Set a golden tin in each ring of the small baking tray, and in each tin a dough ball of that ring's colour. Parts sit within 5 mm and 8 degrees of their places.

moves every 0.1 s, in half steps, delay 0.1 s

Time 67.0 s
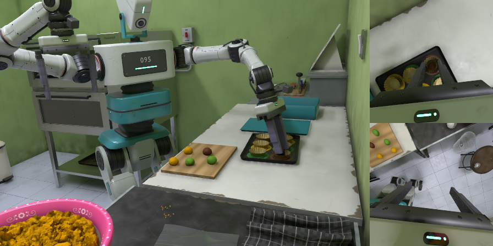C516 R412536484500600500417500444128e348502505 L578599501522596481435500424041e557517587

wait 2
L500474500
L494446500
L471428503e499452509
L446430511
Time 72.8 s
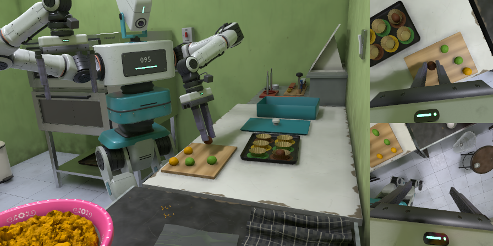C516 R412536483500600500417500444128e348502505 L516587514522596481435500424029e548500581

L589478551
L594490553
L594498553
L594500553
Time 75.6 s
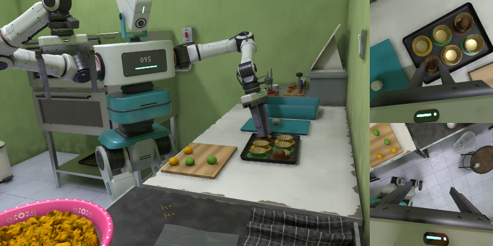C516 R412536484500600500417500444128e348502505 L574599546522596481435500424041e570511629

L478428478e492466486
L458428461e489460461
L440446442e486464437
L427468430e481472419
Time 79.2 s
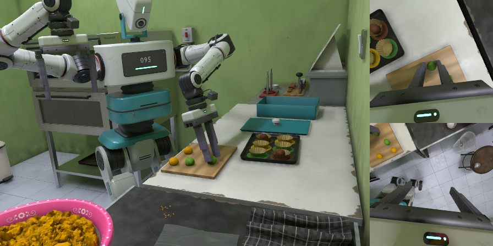C516 R412536484500600500417500444128e348502505 L517599493522596481435500424037e536511568

L500500500500500500497
hold
L500500500500500500497
hold
hold
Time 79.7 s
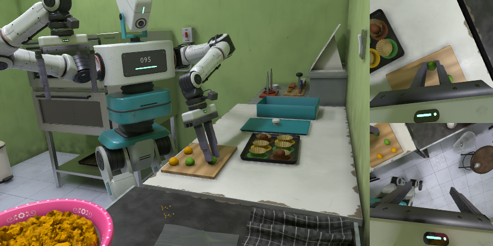C516 R412536484500600500417500444128e348502505 L517599493522596481435500424030e536511568

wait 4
L500490500
L500476500
L500468500
L500470500
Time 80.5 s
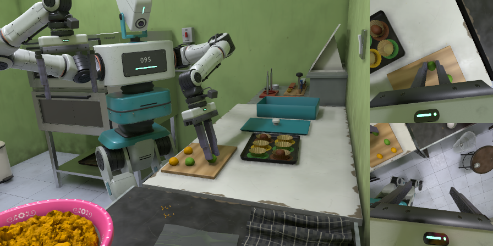C516 R412536484500600500417500444128e348502505 L517597492522596481435500424029e536510568

L500478500
L500488500
L500498500
hold
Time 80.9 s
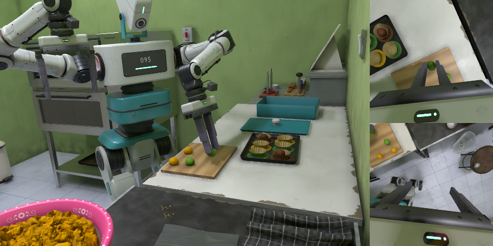C516 R412536484500600500417500444128e348502505 L517592493522596481435500424029e537507569

hold
hold
L505478502
L516456507
L543450517
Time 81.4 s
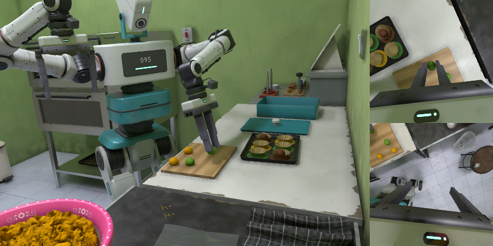C516 R412536483500600500417500444128e348502505 L518589493522596481435500424029e537507570

L572462529
L590476535
L593488538
L593496538
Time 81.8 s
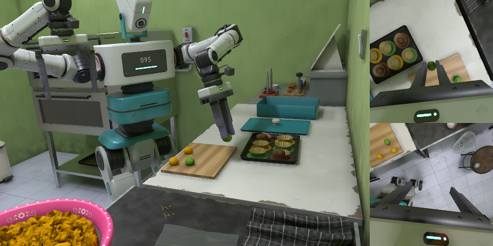C516 R412536484500600500417500444128e348502505 L534582499522596481435500424029e546502578

L595498538e543498554
L595500539e539498553
L595500539e537504554
L595502539e532506552
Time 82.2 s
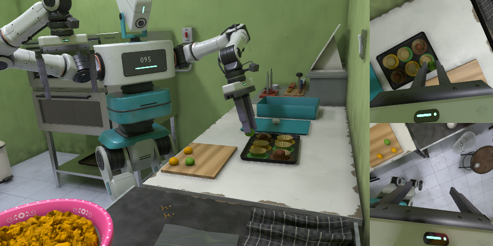C516 R412536484500600500417500444128e348502505 L554581507522596481435500424029e556502591

L595504538
L592512536
L588522536
L575540530
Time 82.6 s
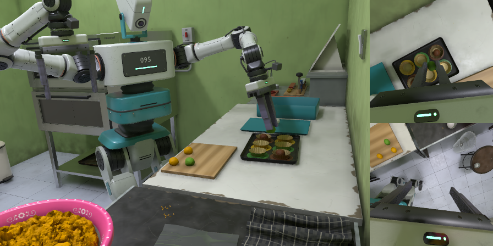C516 R412536484500600500417500444128e348502505 L575583516522596481435500424029e562505601

L556552521
L531556513
L513552506
L503540501
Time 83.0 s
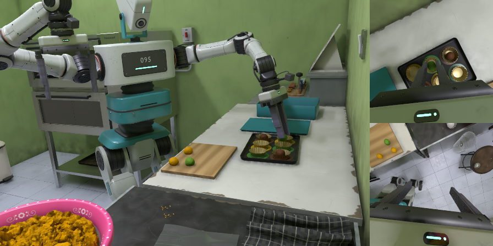C516 R412536484500600500417500444128e348502505 L585594520522596481435500424029e565511605

L500528500
L499514498
hold
hold
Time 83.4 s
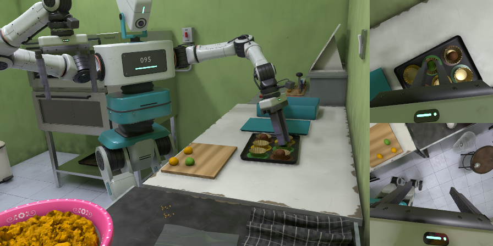C516 R412536484500600500417500444128e348502505 L585599520522596481435500424029e566514605

hold
hold
L498500501500500500512
hold
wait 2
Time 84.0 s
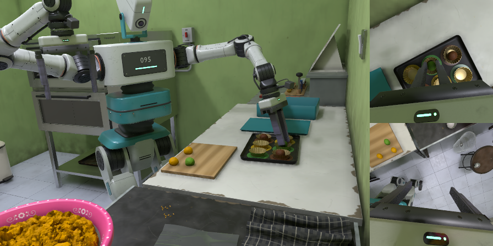C516 R412536484500600500417500444128e348502505 L585599520522596481435500424039e566514605

hold
hold
hold
hold
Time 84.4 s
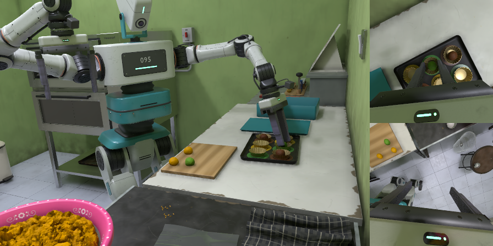C516 R412536484500600500417500444128e348502505 L585599520522596481435500424041e566514605

hold
L500474500
L494446500
L471428499
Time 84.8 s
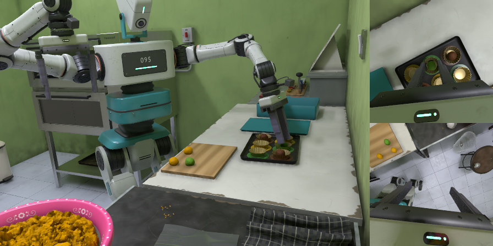C516 R412536484500600500417500444128e348502505 L585595520522596481435500424041e566513605

L445428498e493458505
L419446498e490460496
L402468498e487466490
L394486499
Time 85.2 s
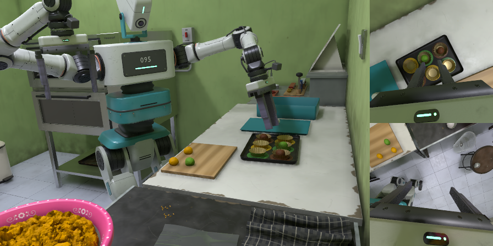C516 R412536484500600500417500444128e348502505 L571582519522596481435500424041e564505606

L394496499
L393500497
L393500497
L392500498
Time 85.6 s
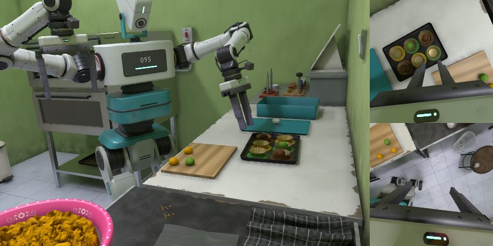C516 R412536484500600500417500444128e348502505 L548581519523595481435500424041e561500601

L392500498
L392500498e463482450
L393502497e458482448
L393504497e452488446
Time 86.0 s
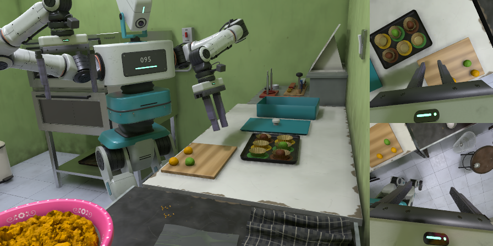C516 R412536484500600500417500444128e348502505 L524581519523595481435500424041e554497591

L393508497
L400520497
L415536497
L448546499
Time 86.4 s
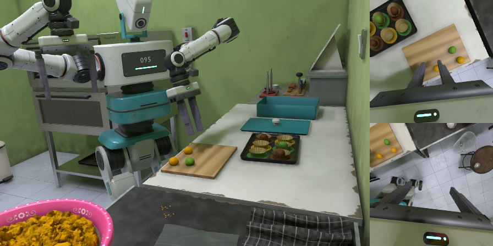C516 R412536484500600500417500444128e348502505 L502584518523596481435501424041e543496578

L478544500
L496528500
hold
hold
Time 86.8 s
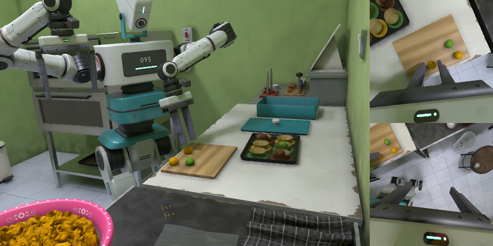C516 R412536484500600500417500444128e348502505 L497592518522596481435500424041e538500573

hold
L500518500
L500534500
L500534500
L499524498
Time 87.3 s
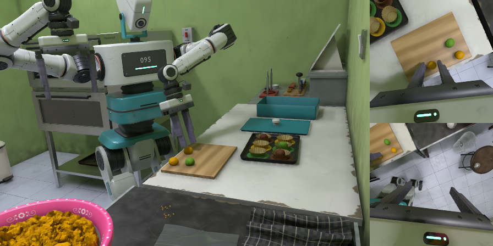C516 R412536484500600500417500444128e348502505 L497596518522596481435500424041e538502572

L500514500
hold
hold
hold
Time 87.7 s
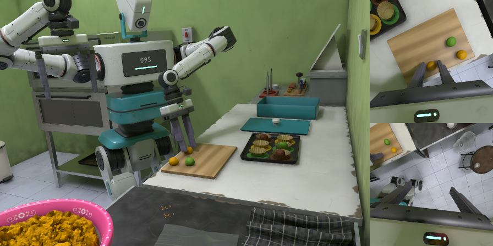C516 R412536484500600500417500444128e348502505 L497599518522596481435500424041e538504571

L500500500500500500497
L500500500500500500496
hold
L500500500500500500497
hold
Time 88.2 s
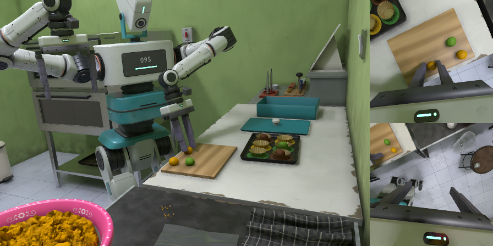C516 R412536484500600500417500444128e348502505 L497599518522596481435500424034e538504571

L500500500500500500497
hold
L500500500500500500497
hold
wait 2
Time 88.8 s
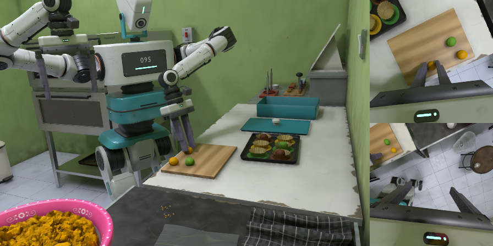C516 R412536484500600500417500444128e348502505 L497599518522596481435500424030e538504571

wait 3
L500492500
L500478500
L500468500
L500468500
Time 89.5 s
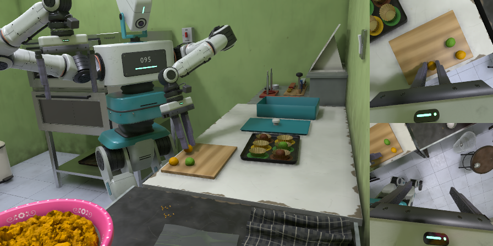C516 R412536484500600500417500444128e348502505 L497596518522596481435500424029e538503572

L500476500
hold
L500498500
hold
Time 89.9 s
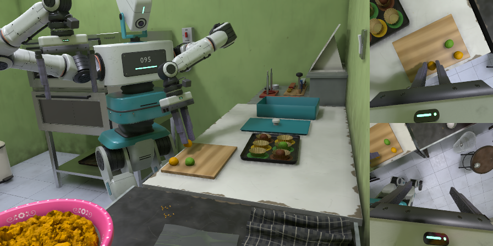C516 R412536484500600500417500444128e348502505 L497592518522596481435500424029e539500573

hold
L507474501
L521452504
L556450512500502500500e536468546
L589464518
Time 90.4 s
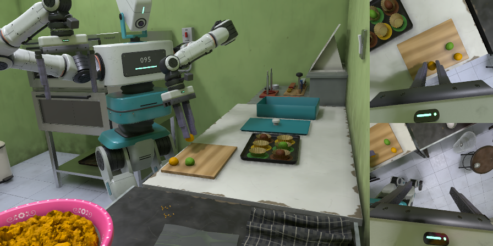C516 R412536484500600500417500444128e348502505 L501585519522596481434500424029e540498575

L606480522500502500500
L609492525500502500500
L608496523500502500500
L610500523500502500500
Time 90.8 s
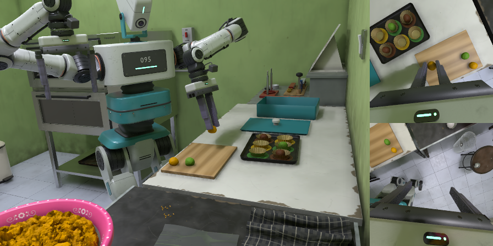C516 R412536484500600500417500444128e348502505 L524581524521596480433499426029e554496591

L611502525502504499500
L611500525e532510569
L610500523499502498500e526510565
L608498523499504498500e523514562
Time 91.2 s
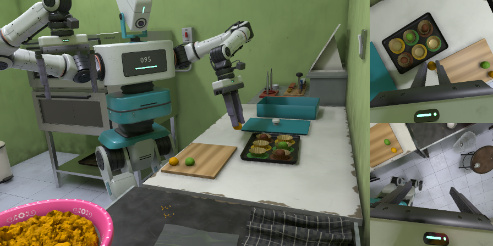C516 R412536484500600500417500444128e348502505 L548581529521596480431500427029e563499607

L609500525
L610502523500502500500
L610508523500502500500
L606514522501502497500
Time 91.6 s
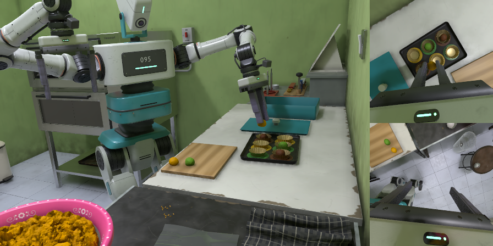C516 R412536484500600500417500444128e348502505 L572582534520596479430499429029e568503620

L594532520501502497500
L578550516499502498500
L549558510499502498500e503520503
L521558504
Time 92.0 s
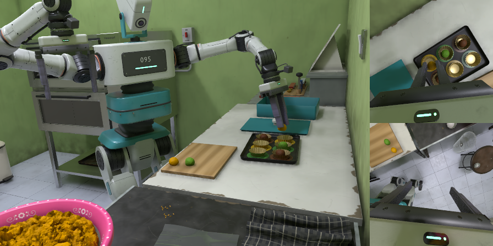C516 R412536484500600500417500444128e348502505 L591590538520596479428500430029e570509625

L506546500
L502532499
L500516500
hold
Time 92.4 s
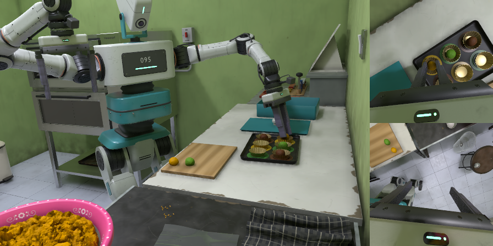C516 R412536484500600500417500444128e348502505 L592599538520596479428500430029e570513624

hold
hold
hold
L500500500500500500512
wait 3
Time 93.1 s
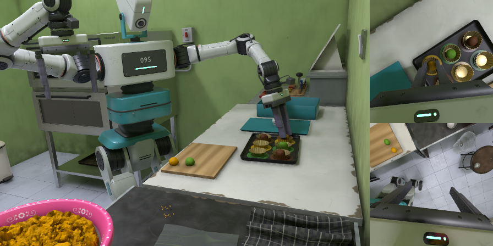C516 R412536484500600500417500444128e348502505 L592599538520596479428500430033e570513624

hold
hold
hold
hold
L497472499
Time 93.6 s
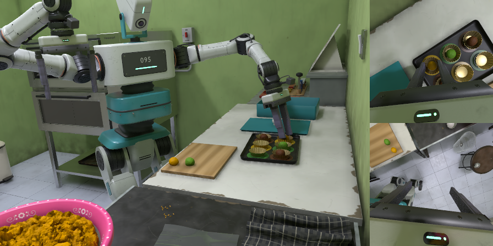C516 R412536484500600500417500444128e348502505 L592599538520596479428500430041e570513624

L492444497
L471426486
L444428473500498500500
L422448460
